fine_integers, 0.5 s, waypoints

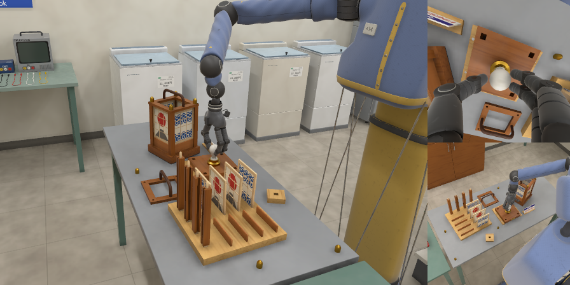R 659 -330 916, 0 1 -100, -20 98 1, 45, tips 0 -34 177, 15 33 178, -15 33 178. Base. Camera 1362 958 1620, -43 -80 -42, -89 46 4
65913,-32966,91623,3169,-31214,-126,4473,0,-3425,17673,1517,3309,17814,-1517,3288,17774,0,0,0

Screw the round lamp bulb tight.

66134,-32802,91632,17377,-26207,-7,4475,0,-3431,17668,1517,3319,17807,-1517,3248,17765,1,-3,-3
